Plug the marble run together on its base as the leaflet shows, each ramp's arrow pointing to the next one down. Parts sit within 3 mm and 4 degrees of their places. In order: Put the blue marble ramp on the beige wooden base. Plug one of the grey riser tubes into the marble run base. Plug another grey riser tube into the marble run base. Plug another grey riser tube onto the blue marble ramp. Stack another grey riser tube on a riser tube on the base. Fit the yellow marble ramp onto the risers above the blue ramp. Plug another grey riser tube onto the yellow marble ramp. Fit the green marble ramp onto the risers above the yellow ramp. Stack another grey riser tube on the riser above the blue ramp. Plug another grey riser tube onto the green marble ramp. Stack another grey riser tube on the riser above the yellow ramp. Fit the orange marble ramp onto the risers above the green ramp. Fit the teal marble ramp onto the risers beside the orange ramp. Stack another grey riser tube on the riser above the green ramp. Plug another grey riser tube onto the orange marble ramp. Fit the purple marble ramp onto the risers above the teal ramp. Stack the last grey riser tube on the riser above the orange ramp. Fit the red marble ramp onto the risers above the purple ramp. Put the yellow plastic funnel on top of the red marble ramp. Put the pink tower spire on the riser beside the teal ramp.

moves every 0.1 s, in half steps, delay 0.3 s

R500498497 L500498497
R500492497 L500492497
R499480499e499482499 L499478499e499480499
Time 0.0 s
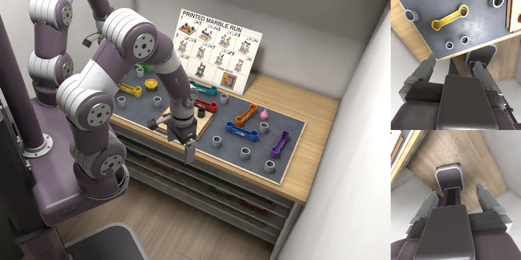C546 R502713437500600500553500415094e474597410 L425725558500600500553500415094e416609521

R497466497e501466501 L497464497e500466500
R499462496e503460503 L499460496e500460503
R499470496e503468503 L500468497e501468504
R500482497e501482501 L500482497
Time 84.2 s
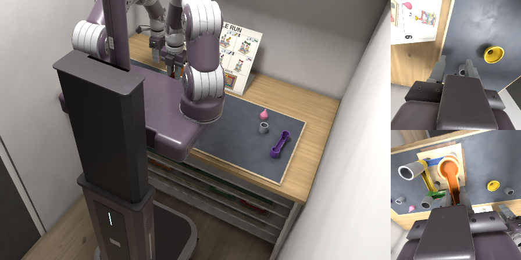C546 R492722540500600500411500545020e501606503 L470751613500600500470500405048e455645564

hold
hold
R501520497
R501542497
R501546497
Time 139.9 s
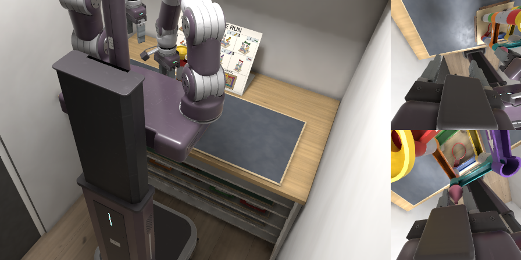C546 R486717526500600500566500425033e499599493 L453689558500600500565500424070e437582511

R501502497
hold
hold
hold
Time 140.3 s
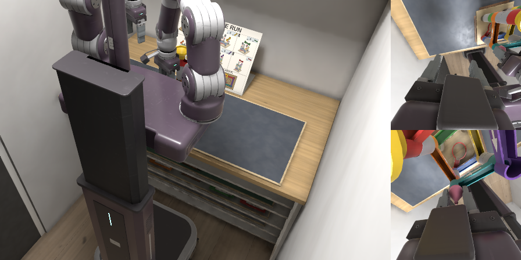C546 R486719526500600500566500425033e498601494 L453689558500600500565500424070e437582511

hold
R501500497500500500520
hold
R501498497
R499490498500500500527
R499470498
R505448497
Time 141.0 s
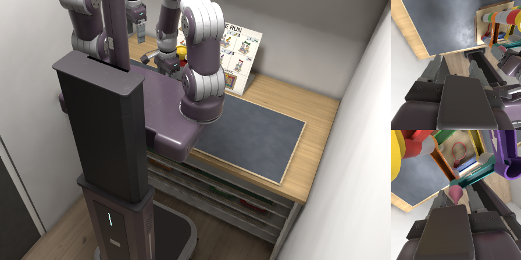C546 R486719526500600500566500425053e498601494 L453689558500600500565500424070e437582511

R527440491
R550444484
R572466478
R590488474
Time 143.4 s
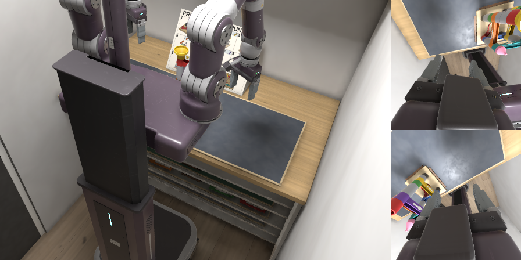C546 R556708506500600500566500425080e536590479 L453689558500600500565500424070e437583511

hold
hold
hold
hold
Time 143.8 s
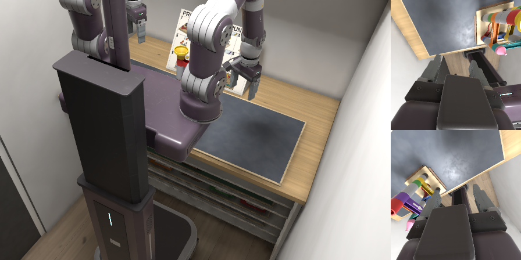C546 R556708506500600500566500425080e535590478 L453689558500600500565500424070e437583511

hold
hold
hold
hold
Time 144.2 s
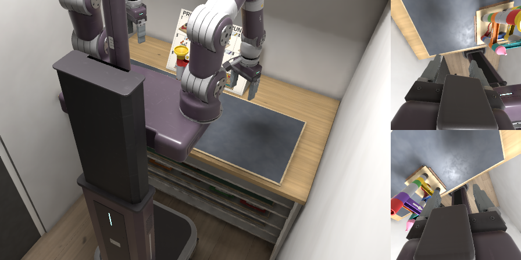C546 R556708506500600500566500425080e535590478 L453689558500600500565500424070e437583511

done
